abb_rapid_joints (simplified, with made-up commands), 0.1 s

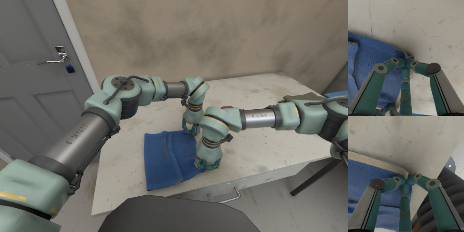R joints 89 26 -104 115 -124 93 57, 417 -80 800, 0 0 -100, -100 -8 0, 1, tips 0 -9 145, 9 5 146, -7 0 145. L joints 91 -2 -111 56 -103 88 3, 587 -28 800, 0 0 -100, 89 -45 0, 4, tips 0 9 146, 9 -5 147, -9 -6 146. Torso joints 288. Base. Head 6 42. Camera 110 7 1330, 74 8 -67, 10 -99 0
T_ROB_R: MoveAbsJ [89.4,25.7,-103.8,114.7,-124.4,92.8,57.3], v10, fine, tool0;
T_ROB_R: g_MoveTo 1.4;
T_ROB_R: Set_thumb [0.0,-9.2,145.0];
T_ROB_R: Set_index [9.1,5.0,145.8];
T_ROB_R: Set_middle [-6.6,0.4,144.8];
T_ROB_L: MoveAbsJ [91.3,-1.7,-110.6,55.6,-102.8,87.6,2.9], v10, fine, tool0;
T_ROB_L: g_MoveTo 4.0;
T_ROB_L: Set_thumb [0.0,9.0,146.4];
T_ROB_L: Set_index [8.5,-5.0,147.1];
T_ROB_L: Set_middle [-9.0,-6.3,145.7];
Set_torso [287.8];
Set_base [0.0,0.0,0.0];
Set_head [6.0,42.0];

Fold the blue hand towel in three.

T_ROB_R: MoveAbsJ [91.8,24.9,-103.4,116.0,-123.1,93.9,55.0], v100, fine, tool0;
T_ROB_R: g_MoveTo 29.3;
T_ROB_R: Set_thumb [0.0,14.7,128.5];
T_ROB_R: Set_index [-23.0,-13.1,118.0];
T_ROB_R: Set_middle [23.3,-13.9,118.9];
T_ROB_L: MoveAbsJ [93.1,0.5,-109.6,58.6,-101.6,88.0,-1.0], v150, fine, tool0;
T_ROB_L: g_MoveTo 31.7;
T_ROB_L: Set_thumb [0.0,-18.2,127.7];
T_ROB_L: Set_index [-25.7,14.5,116.6];
T_ROB_L: Set_middle [21.3,12.5,118.8];
